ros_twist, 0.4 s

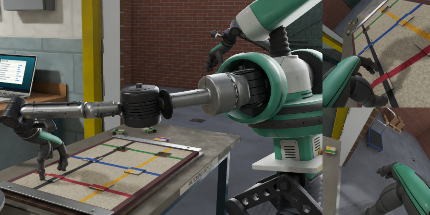R 522 -343 1076, 2 -1 -100, 95 -33 2, 96, tips 15 -12 123, 21 106 124, 4 106 125, -13 107 122, -28 104 102. L 495 548 846, 1 -2 -100, -23 97 -2, 62, tips 15 -8 125, 24 -85 126, 7 -85 126, -10 -40 66, -21 -39 59. Base. Camera -411 1124 1248, 64 -74 -20, -76 -65 2

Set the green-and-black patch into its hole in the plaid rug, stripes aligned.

right_twist: {linear: {x: 0.000, y: 0.000, z: 0.000}, angular: {x: 0.00, y: 0.00, z: 0.00}}
right_gripper: {position: 0.096}
right_thumb: {thumb_x: 0.000, thumb_y: 0.000, thumb_z: 0.000}
right_index: {index_x: 0.000, index_y: 0.000, index_z: 0.000}
right_middle: {middle_x: 0.000, middle_y: 0.000, middle_z: 0.000}
right_ring: {ring_x: 0.000, ring_y: 0.000, ring_z: 0.000}
right_little: {little_x: 0.000, little_y: 0.000, little_z: 0.000}
left_twist: {linear: {x: -0.002, y: -0.001, z: 0.017}, angular: {x: 0.00, y: 0.00, z: 0.00}}
left_gripper: {position: 0.062}
left_thumb: {thumb_x: 0.000, thumb_y: 0.000, thumb_z: 0.000}
left_index: {index_x: 0.000, index_y: 0.000, index_z: 0.000}
left_middle: {middle_x: 0.000, middle_y: 0.000, middle_z: 0.000}
left_ring: {ring_x: 0.000, ring_y: 0.000, ring_z: 0.000}
left_little: {little_x: 0.000, little_y: 0.000, little_z: 0.000}
cmd_vel: {linear: {x: 0.000, y: 0.000}, angular: {z: 0.000}}
